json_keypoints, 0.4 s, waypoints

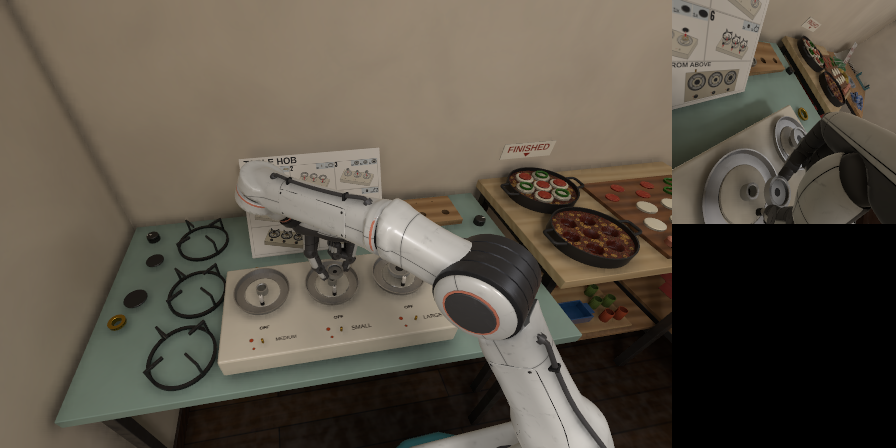R 536 262 148, -25 -6 -97, 27 -96 -1, 20, tips 21 37 177, 21 94 178, 9 64 89, -14 61 79, -31 59 72. Base. Camera 24 366 762, 73 -15 -67, -20 -98 0
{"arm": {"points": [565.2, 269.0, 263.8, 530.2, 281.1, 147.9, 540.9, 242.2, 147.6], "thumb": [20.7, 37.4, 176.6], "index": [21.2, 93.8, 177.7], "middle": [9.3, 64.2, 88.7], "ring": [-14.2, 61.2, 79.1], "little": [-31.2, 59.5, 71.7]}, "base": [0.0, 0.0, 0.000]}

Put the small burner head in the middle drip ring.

{"arm": {"points": [577.0, 273.3, 246.7, 545.4, 278.4, 130.3, 552.1, 254.1, 130.2], "thumb": [21.5, 52.4, 173.4], "index": [23.8, 80.4, 174.4], "middle": [9.3, 63.4, 89.4], "ring": [-14.6, 60.9, 79.1], "little": [-30.6, 59.4, 71.8]}, "base": [0.0, 0.2, 0.000]}
